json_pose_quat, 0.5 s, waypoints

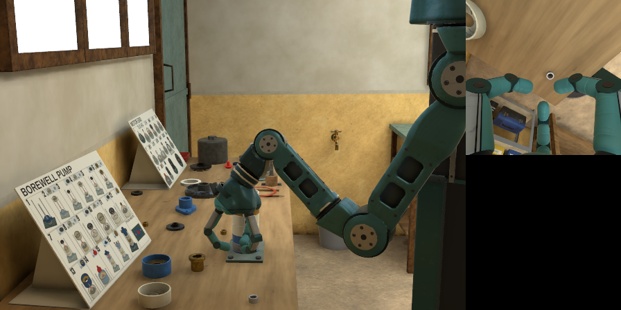R 178 -420 114, 0 0 -100, -64 77 0, 33, tips 0 -25 136, 22 13 136, -21 12 136. Base. Camera 1146 252 565, -80 -56 -20, -57 82 -2
{"arm": {"position": [0.178, -0.420, 0.114], "rotation": [0.001, -0.337, 0.941, -0.002], "gripper": 0.033, "thumb": [0.000, -0.025, 0.136], "index": [0.022, 0.013, 0.136], "middle": [-0.021, 0.012, 0.136]}, "base": [0.000, 0.000, 0.000]}

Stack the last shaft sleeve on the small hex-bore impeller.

{"arm": {"position": [0.169, -0.389, 0.069], "rotation": [0.002, -0.340, 0.941, -0.001], "gripper": 0.034, "thumb": [0.000, -0.024, 0.136]}}
